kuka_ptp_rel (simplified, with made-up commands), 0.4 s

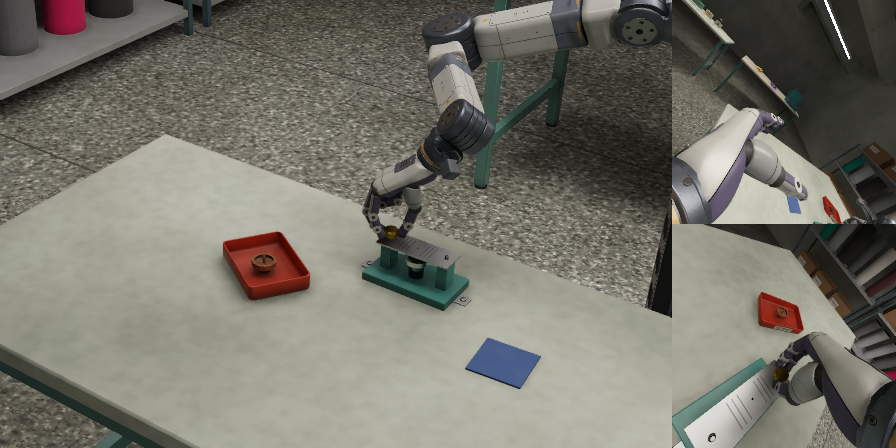R joints -21 70 14 111 33 -95 98, 390 -584 88, 1 0 -100, 10 -100 0, 18, tips 15 30 124, 24 63 125, 6 65 125, -10 42 58, -22 41 52. L joints 31 17 -9 89 93 -53 30, 634 83 284, -8 -100 0, -99 8 -7, 96, tips 15 12 123, 21 -106 124, 4 -106 125, -13 -107 122, -28 -104 102. Torso joints 723. Base. Camera 1983 -362 1082, -84 -17 -52, -22 97 4

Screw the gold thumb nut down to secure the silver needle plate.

R: PTP_REL {A1 -6.12, A2 -0.53, A3 5.33, A4 1.41, A5 -0.80, A6 4.79, A7 -5.81}
R: GRIP(32.0)
R: SET_thumb({thumb_x -0.2, thumb_y -12.2, thumb_z 1.1})
R: SET_index({index_x 0.2, index_y 11.1, index_z 1.1})
R: SET_middle({middle_x 0.1, middle_y 10.8, middle_z 1.2})
R: SET_ring({ring_x 0.1, ring_y -0.1, ring_z 2.5})
R: SET_little({little_x -0.4, little_y -0.6, little_z 2.5})
L: PTP_REL {A1 -0.18, A2 -0.04, A3 0.00, A4 0.08, A5 0.00, A6 0.05, A7 -0.15}
SET_torso({t1 1.7})
